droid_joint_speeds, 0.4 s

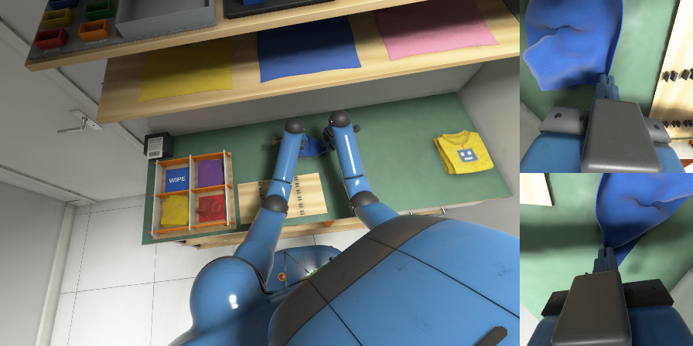R joints -6 31 81 0 -112 -99, 607 -160 52, 0 0 -100, 96 27 0, 2. L joints -21 39 65 0 -103 -86, 614 6 33, 0 0 -100, -96 30 0, 2. Torso joints 594. Base. Camera 112 103 1044, 39 6 -92, -10 -99 -11

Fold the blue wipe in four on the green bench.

[0.00, 0.00, 0.00, 0.00, 0.00, 0.00, 0.95, 0.00, 0.01, 0.04, 0.00, -0.05, 0.00, 0.97, 0.000, 0.000, 0.000, 0.000]
